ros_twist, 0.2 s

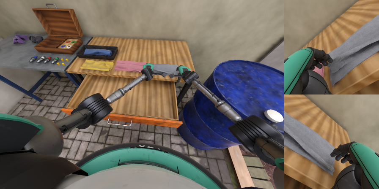R 670 -203 827, 36 -1 -93, 93 0 36, 85, tips 15 -3 124, 21 97 126, 4 97 125, -13 97 122, -28 98 106. L 672 16 826, 35 -1 -94, -94 1 -35, 85, tips 15 3 125, 21 -97 125, 4 -97 125, -13 -97 122, -27 -96 106. Base. Head 7 53. Camera 97 9 1364, 56 7 -83, 12 -99 -1

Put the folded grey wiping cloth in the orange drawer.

right_twist: {linear: {x: 0.009, y: -0.002, z: -0.021}, angular: {x: 0.03, y: 0.13, z: 0.00}}
right_gripper: {position: 0.076}
right_thumb: {thumb_x: 0.001, thumb_y: 0.019, thumb_z: 0.000}
right_index: {index_x: 0.000, index_y: -0.016, index_z: 0.000}
right_middle: {middle_x: 0.000, middle_y: -0.020, middle_z: 0.000}
right_ring: {ring_x: 0.000, ring_y: -0.016, ring_z: 0.000}
right_little: {little_x: -0.001, little_y: -0.009, little_z: 0.001}
left_twist: {linear: {x: 0.009, y: 0.000, z: -0.019}, angular: {x: -0.01, y: 0.12, z: 0.00}}
left_gripper: {position: 0.076}
left_thumb: {thumb_x: 0.001, thumb_y: -0.039, thumb_z: 0.003}
left_index: {index_x: 0.000, index_y: 0.019, index_z: 0.003}
left_middle: {middle_x: 0.000, middle_y: 0.007, middle_z: 0.000}
left_ring: {ring_x: 0.000, ring_y: 0.015, ring_z: 0.000}
left_little: {little_x: -0.002, little_y: 0.009, little_z: 0.004}
cmd_vel: {linear: {x: 0.000, y: 0.000}, angular: {z: 0.00}}
head: {pan: 0.00, tilt: 0.00}
